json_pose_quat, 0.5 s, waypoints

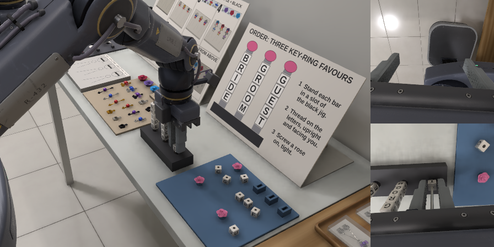R 535 37 51, 0 0 -100, 15 -99 0, 18. L 261 217 230, 0 0 -100, 0 -100 0, 110. Base. Camera 230 -654 615, 35 75 -56, 91 -42 0
{"right": {"position": [0.535, 0.037, 0.051], "rotation": [0.001, 0.997, 0.073, 0.000], "gripper": 0.018}, "left": {"position": [0.261, 0.217, 0.230], "rotation": [0.000, 1.000, 0.000, -0.001], "gripper": 0.110}, "base": [0.000, 0.000, 0.000]}

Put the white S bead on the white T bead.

{"right": {"position": [0.535, 0.037, 0.069], "rotation": [0.000, 0.997, 0.072, 0.000], "gripper": 0.020}}
